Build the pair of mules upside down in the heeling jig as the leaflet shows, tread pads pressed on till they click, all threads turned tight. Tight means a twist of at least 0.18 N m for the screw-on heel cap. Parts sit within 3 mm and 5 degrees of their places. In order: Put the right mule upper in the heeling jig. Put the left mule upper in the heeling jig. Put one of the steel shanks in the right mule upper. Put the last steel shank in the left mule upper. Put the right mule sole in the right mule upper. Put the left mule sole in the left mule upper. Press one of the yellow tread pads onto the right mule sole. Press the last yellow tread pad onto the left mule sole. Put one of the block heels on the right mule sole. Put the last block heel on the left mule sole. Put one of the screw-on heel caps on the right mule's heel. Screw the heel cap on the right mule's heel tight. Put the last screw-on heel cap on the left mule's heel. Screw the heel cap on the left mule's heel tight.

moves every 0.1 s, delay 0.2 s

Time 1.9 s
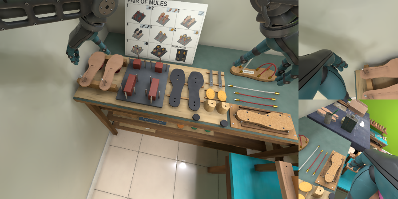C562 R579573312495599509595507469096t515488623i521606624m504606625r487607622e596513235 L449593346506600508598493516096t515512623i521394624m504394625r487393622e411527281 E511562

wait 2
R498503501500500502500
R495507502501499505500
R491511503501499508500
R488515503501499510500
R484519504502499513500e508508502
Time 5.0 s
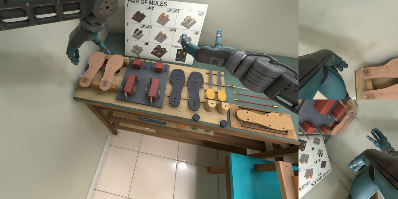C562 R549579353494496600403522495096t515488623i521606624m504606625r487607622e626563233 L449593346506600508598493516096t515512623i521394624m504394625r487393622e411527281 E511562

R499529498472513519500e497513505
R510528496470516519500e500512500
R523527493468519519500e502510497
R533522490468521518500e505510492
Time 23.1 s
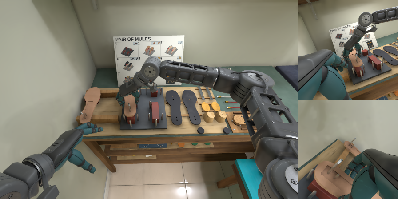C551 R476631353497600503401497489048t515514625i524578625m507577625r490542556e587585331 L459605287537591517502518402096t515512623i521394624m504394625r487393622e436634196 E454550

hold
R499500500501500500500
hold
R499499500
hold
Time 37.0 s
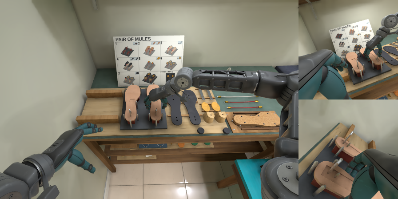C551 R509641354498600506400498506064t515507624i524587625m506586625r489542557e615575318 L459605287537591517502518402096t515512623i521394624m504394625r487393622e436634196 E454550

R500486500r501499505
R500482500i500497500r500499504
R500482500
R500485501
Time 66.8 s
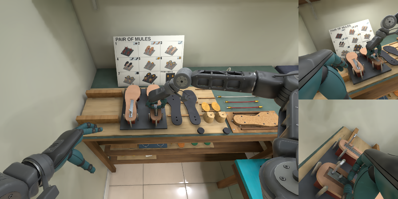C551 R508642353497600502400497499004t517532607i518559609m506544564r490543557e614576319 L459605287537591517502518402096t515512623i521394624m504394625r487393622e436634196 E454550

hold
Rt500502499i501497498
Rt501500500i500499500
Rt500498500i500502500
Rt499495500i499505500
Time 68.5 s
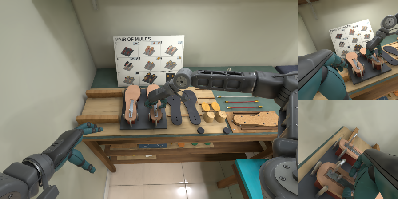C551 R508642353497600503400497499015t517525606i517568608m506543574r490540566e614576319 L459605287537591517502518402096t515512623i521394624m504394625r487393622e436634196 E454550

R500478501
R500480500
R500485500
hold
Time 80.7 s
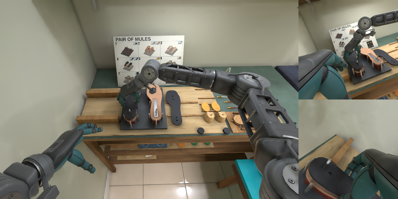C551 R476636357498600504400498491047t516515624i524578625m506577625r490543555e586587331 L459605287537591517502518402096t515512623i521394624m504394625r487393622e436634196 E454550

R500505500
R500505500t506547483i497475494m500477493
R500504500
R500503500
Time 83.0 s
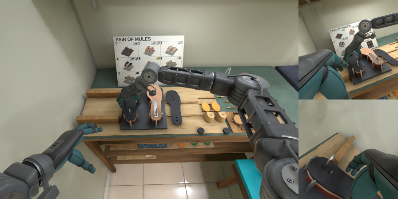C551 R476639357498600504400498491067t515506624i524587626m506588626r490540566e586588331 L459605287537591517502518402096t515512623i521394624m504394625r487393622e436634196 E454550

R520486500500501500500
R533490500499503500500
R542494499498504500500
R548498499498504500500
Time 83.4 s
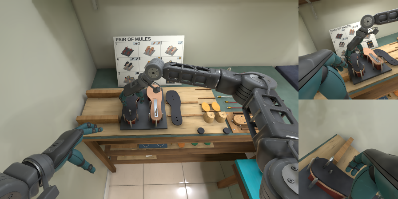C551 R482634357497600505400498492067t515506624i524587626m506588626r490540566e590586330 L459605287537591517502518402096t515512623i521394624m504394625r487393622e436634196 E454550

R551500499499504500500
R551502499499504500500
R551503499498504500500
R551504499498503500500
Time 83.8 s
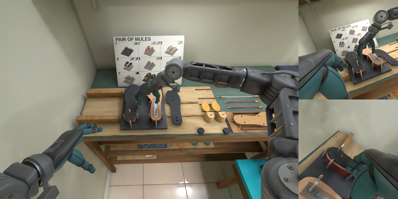C551 R502633356497600503400497498067t515506624i524587626m506588626r490540566e607579323 L459605287537591517502518402096t515512623i521394624m504394625r487393622e436634196 E454550

R551505499498503500500
R550508499499504500500e528481472
R546512500499504500500
R534517500
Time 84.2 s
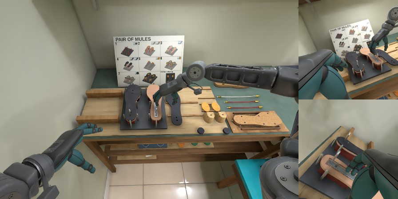C551 R523635356497600501400497503067t515506624i524587626m506588626r490540566e621569312 L459605287537591517502518402096t515512623i521394624m504394625r487393622e436634196 E454550

R523521500499501499500
R511519500
R504516500
R500510500
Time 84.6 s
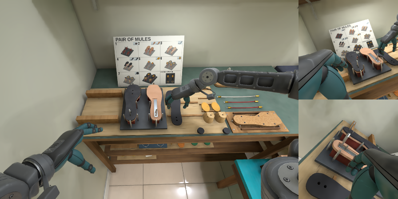C551 R537642356497600500400497506066t515506624i524587626m506588626r490540566e628565304 L459605287537591517502518402096t515512623i521394624m504394625r487393622e436634196 E454550

hold
hold
R500499500
hold
hold
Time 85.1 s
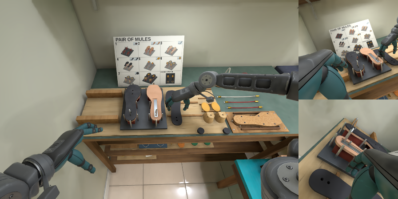C551 R537646356498600500400498506066t515506624i524587626m506588626r490540566e627565305 L459605287537591517502518402096t515512623i521394624m504394625r487393622e436634196 E454550

hold
R500499500
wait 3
R500506500499500501500
R500513500
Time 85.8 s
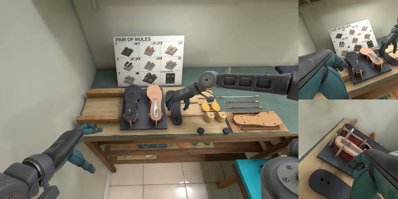C551 R537645356498600500400498506066t515506624i524587626m506588626r490540566e627565305 L459605287537591517502518402096t515512623i521394624m504394625r487393622e436634196 E454550

R500516500
R500514499
R500511500
R500509500
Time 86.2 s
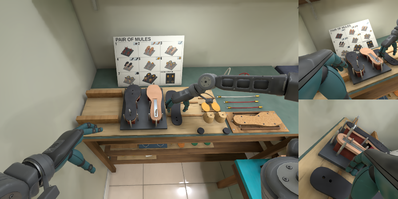C551 R537649356497600499400497506066t515506624i524587626m506588626r490540566e626566306 L459605287537591517502518402096t515512623i521394624m504394625r487393622e436634196 E454550

R500506500
R500504500
hold
hold
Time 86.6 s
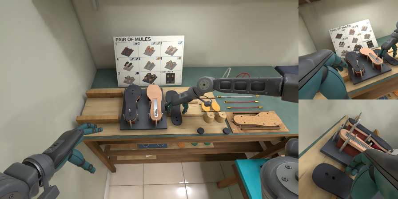C551 R537654356497600499400497506066t515506624i524587626m506588626r490540566e626567307 L459605287537591517502518402096t515512623i521394624m504394625r487393622e436634196 E454550

hold
Rt500506500i500496500m500495500
hold
Ri500496500m500495500
Rt500505500i500495500m500495500
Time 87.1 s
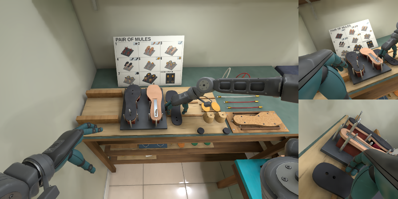C551 R537654356497600499400497506065t515507624i524586626m506587626r490540566e625567308 L459605287537591517502518402096t515512623i521394624m504394625r487393622e436634196 E454550

Ri500495500m500495500
Rt500504500i500495500m500495500
Rt500499500i500501500m500494500
Rt501517498i499493499m500492498r500500499
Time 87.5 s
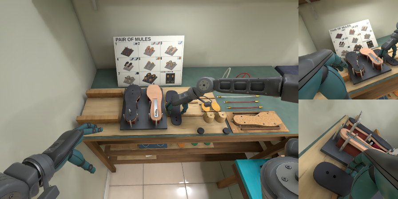C551 R537654356497600499400497506054t515512624i524581626m506581626r490540566e625567308 L459605287537591517502518402096t515512623i521394624m504394625r487393622e436634196 E454550

Rt502535492i498484497m500485495r500500497
Rt504548484i498477495m500479492
R500498500r500500497
R500493500t504547483i498475494m499476491r500500497
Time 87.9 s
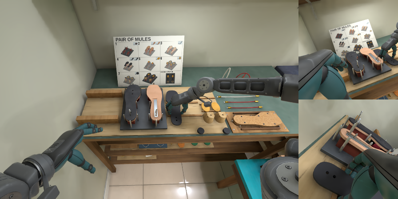C551 R537654356497600499400497506050t515514624i523579625m506578626r490540565e625567308 L459605287537591517502518402096t515512623i521394624m504394625r487393622e436634196 E454550

R500486500
R500478500m499476492r500500497
R498468500
R493459500t505547483r500501497
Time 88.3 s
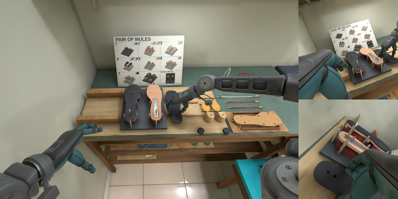C551 R537651355497600499400497506048t515515624i523579625m506578625r490540561e626566307 L459605287537591517502518402096t515512623i521394624m504394625r487393622e436634196 E454550

R484455500501500500500
R473456500502500500500
R463461499r500501499
R456469499502500500500
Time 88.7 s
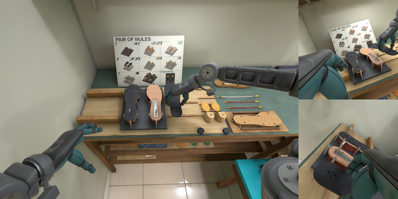C551 R532633355497600500400497506048t515515624i523579625m507578625r490541557e628564304 L459605287537591517502518402096t515512623i521394624m504394625r487393622e436634196 E454550

R456477498
R461486498502499500500i498476495r500501499
R471495499502499500500
R484505500
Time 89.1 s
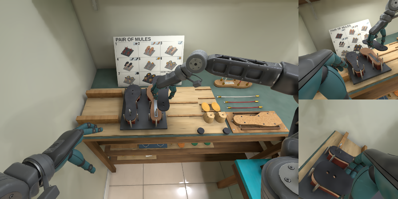C551 R515621355497600503400497506048t515515624i523579625m507578625r490542557e621569312 L459605287537591517502518402096t515512623i521394624m504394625r487393622e436634196 E454550

R494509500
hold
hold
hold
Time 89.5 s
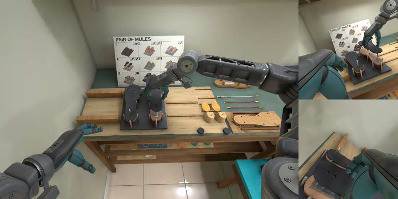C551 R509623355497600504400497506048t515515624i523579625m507578625r490543556e616572317 L459605287537591517502518402096t515512623i521394624m504394625r487393622e436634196 E454550

R501503500502500500500
R502506500503500499500
R501505499503500499500
hold
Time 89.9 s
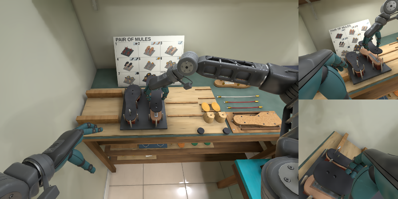C551 R509623355497600505400497505048t515515624i523579625m507578625r490543556e616572317 L459605287537591517502518402096t515512623i521394624m504394625r487393622e436634196 E454550

R500500500
hold
hold
hold
R500500500
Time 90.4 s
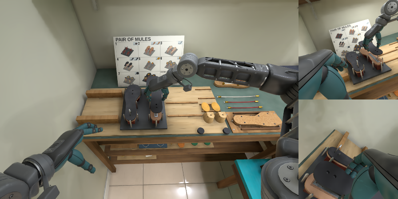C551 R509625355498600507400498505048t515515624i523579625m507578625r490543556e616572317 L459605287537591517502518402096t515512623i521394624m504394625r487393622e436634196 E454550

hold
R501501500
hold
R500500500
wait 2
R499501500499501500500
R499502500
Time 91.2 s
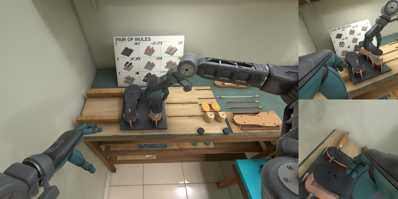C551 R509625355498600507400498505048t515515624i523579625m507578625r490543556e616572317 L459605287537591517502518402096t515512623i521394624m504394625r487393622e436634196 E454550

R500503500500500500500
R501503500
R501503500t506547483
R500503500
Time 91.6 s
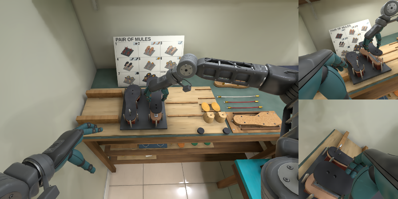C551 R509626355498600506400498506048t515515624i523579625m507578625r490543556e616572317 L459605287537591517502518402096t515512623i521394624m504394625r487393622e436634196 E454550

hold
hold
hold
R499504500500499500500
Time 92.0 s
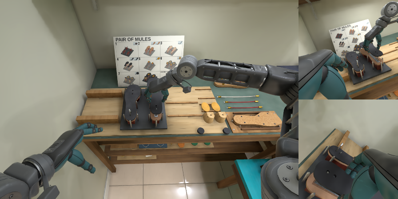C551 R509627355498600507400498506048t516515625i523579625m507578625r490543556e616572317 L459605287537591517502518402096t515512623i521394624m504394625r487393622e436634196 E454550

R499509500501498500500
R499512500
R500512501
R500512501
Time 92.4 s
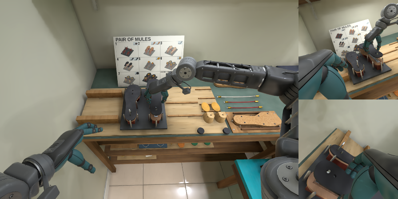C551 R509629355498600507400498504048t516515625i523579625m507578625r490543556e616573317 L459605287537591517502518402096t515512623i521394624m504394625r487393622e436634196 E454550

R500512500
R500509499
R500507500
hold
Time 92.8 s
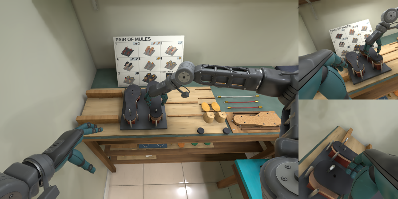C551 R509635355498600507400498504048t516515625i523579625m507577625r490543556e615574317 L459605287537591517502518402096t515512623i521394624m504394625r487393622e436634196 E454550

R500501500
hold
hold
R500502500499500499500
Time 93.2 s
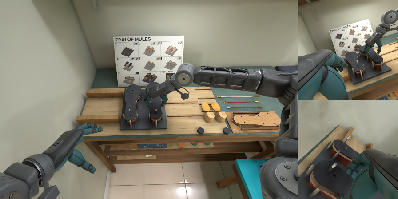C551 R509636355498600507400498504048t516515625i523579625m507577625r490543556e615574318 L459605287537591517502518402096t515512623i521394624m504394625r487393622e436634196 E454550

R500503500
R500504500t503547482i499476495m498476492
R500505500
R500505500
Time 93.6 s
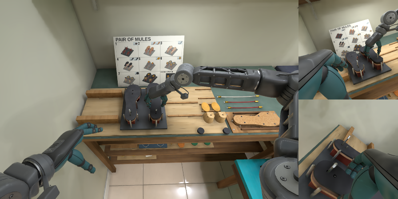C551 R509637355499600506400499504048t516515625i523579625m507577625r490543556e615574318 L459605287537591517502518402096t515512623i521394624m504394625r487393622e436634196 E454550

R500504501
R500503501
R500503500
hold
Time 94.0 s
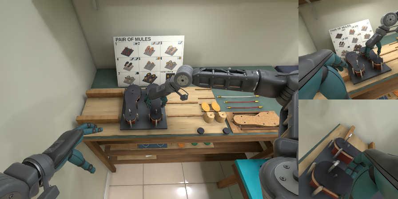C551 R509639355499600506400499504048t515515624i524579625m505578626r490543556e614575318 L459605287537591517502518402096t515512623i521394624m504394625r487393622e436634196 E454550

hold
Rt503536490i498482497m500482495
R500501500t501513499i500494500m500494499
Rt500499500i500501500m500501500
Rt500497500i500503500m500503500
Rt500496499i500505500m500505500
Rt500490499i500511500m500510499r500498504
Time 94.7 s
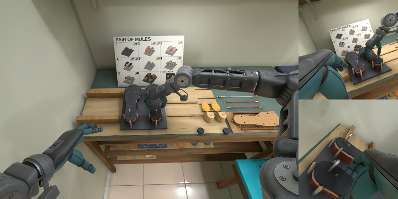C551 R509639355499600506400498504051t515513625i524580625m505579626r490543556e614575318 L459605287537591517502518402096t515512623i521394624m504394625r487393622e436634196 E454550

Rt500493500i500507500m501507500r500497506
Rt500497501i499501500m501502500r500498508
Rt500502501i499496500m501498500
Rt500503500r500500504
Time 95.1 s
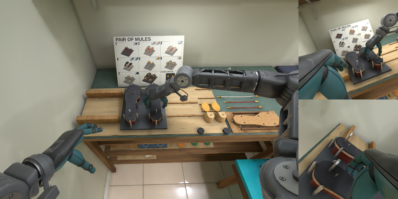C551 R509640355499600506400499504068t515505624i524590626m505588625r490541559e614575318 L459605287537591517502518402096t515512623i521394624m504394625r487393622e436634196 E454550

hold
R500499500
R500498500
R500494500
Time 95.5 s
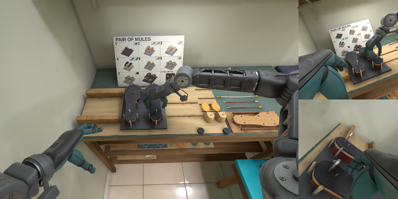C551 R509640355499600506400499504063t515508624i523586626m506586625r490540565e614575318 L459605287537591517502518402096t515512623i521394624m504394625r487393622e436634196 E454550

R502490500
R509487502
R516487502
R513492501
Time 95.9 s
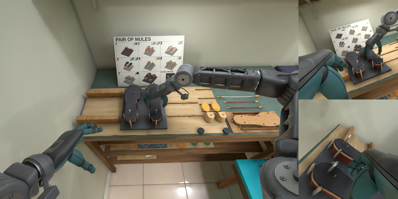C551 R510637355499600507400499504063t515508624i523586626m506586625r490540566e615574318 L459605287537591517502518402096t515512623i521394624m504394625r487393622e436634196 E454550

R505497500499500500500
R500500500
hold
R502500501t500505500i500496500m500495500
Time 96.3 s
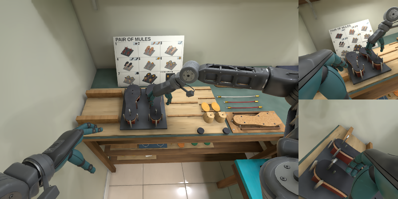C551 R514634355499600506400499504063t515508624i523586626m506586625r490540566e618571315 L459605287537591517502518402096t515512623i521394624m504394625r487393622e436634196 E454550

R509499501
R518499502t500505500i500496500m500495500
R529501503t500504500i500495500m500496500
R539504505499500500500t500505500i500497500
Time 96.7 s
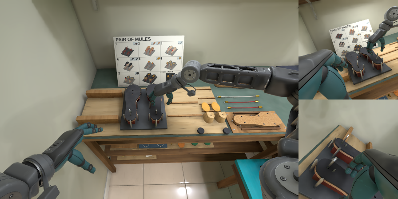C551 R516633356499600506400499504055t515512624i523582626m506582626r490540566e619571315 L459605287537591517502518402096t515512623i521394624m504394625r487393622e436634196 E454550

R547506506t501519497i500491499m500490498r500501498e521487476
R554508507499499500500t500506499i500496499m500496499r500501500e520487474
R556508507498499500500t499497500i500501500m500501500r500500501e519489474
R557509507m500505501e516490476
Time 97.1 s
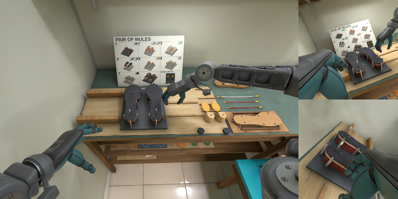C551 R533635358499600505400498504036t516523623i523575625m506574625r490541565e626565307 L459605287537591517502518402096t515512623i521394624m504394625r487393622e436634196 E454550

R556509507499500500500
R557510507499500500500
R557510507498500500500
R557510507
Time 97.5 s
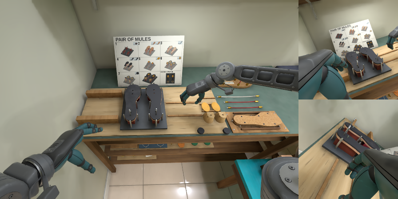C551 R554638360498600503400498503046t515517624i523578625m506578625r490540566e633560296 L459605287537591517502518402096t515512623i521394624m504394625r487393622e436634196 E454550

R555510507499499500500
R552509507499499500500
R545509506
R536509504499500500500
